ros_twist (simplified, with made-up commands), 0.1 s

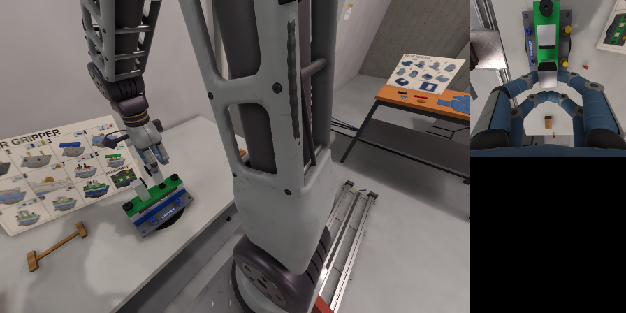R 690 30 208, -1 -1 -100, 100 0 -1, 22, tips 18 -18 146, 18 19 146, -18 5 142, -18 -6 141. Base. Camera 258 129 564, 51 -54 -66, -73 -69 0

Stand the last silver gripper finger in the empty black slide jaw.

twist: {linear: {x: 0.001, y: 0.000, z: -0.089}, angular: {x: 0.00, y: 0.00, z: 0.00}}
gripper: {position: 0.007}
thumb: {thumb_x: 0.000, thumb_y: 0.000, thumb_z: 0.000}
index: {index_x: 0.000, index_y: 0.000, index_z: 0.000}
middle: {middle_x: 0.000, middle_y: 0.000, middle_z: 0.000}
ring: {ring_x: 0.000, ring_y: 0.000, ring_z: 0.000}
cmd_vel: {linear: {x: 0.000, y: 0.000}, angular: {z: 0.00}}
